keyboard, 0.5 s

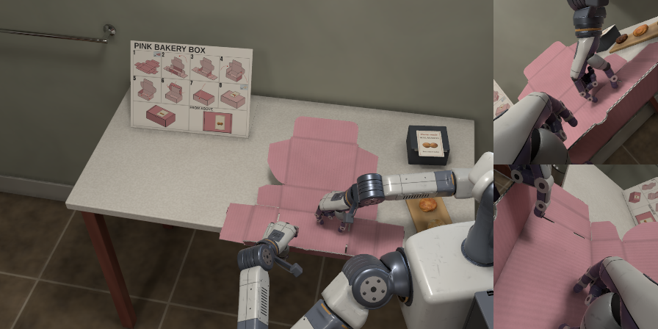R 171 1522 1212, 1 100 0, -86 1 50, 29, tips 15 16 124, 15 77 125, 6 44 74, -10 40 66, -21 39 59. L 47 1481 1112, 18 92 35, -43 40 -81, 34, tips 15 -13 124, 15 -80 125, 6 -44 75, -10 -40 66, -22 -39 59. Camera 1540, -4 72 69, 100 5 0

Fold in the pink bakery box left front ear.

R> z5 L> a63 f6 w17 k7 e17 j3 x1
